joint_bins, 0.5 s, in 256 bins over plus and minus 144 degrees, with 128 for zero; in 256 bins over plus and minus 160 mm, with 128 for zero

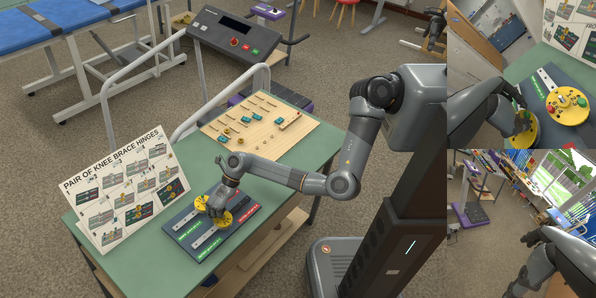R joints 86 79 -53 120 -102 99 -102, 472 -154 476, 0 -1 -100, 94 -34 0, 96, tips 17 -13 122, 29 106 123, 6 107 125, -18 107 121. L joints -44 17 45 97 4 -81 95, -63 697 75, -3 1 -100, 78 -62 -3, 10, tips 17 -27 124, 25 -63 125, 6 -45 66, -13 -42 58. Torso joints 770. Base. Camera -823 680 1142, 72 -1 -70, -1 -100 0

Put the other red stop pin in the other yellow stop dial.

128 128 128 128 128 128 128 255 128 128 128 128 128 128 128 128 128 128 128 128 127 126 126 139 127 122 128 45 128 128 128 128 127 128 128 129 133 128 129 132 128 128 128 128
